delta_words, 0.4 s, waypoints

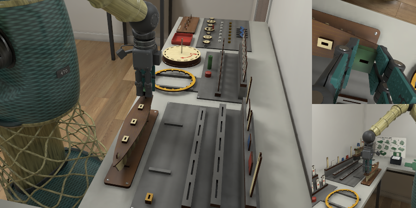R -38 485 807, -1 100 1, 23 0 97, 27. Base. Camera 591, -1 56 83, 100 1 0

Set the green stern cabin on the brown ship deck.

R down 9 tipaway 0 close 27 B500500500
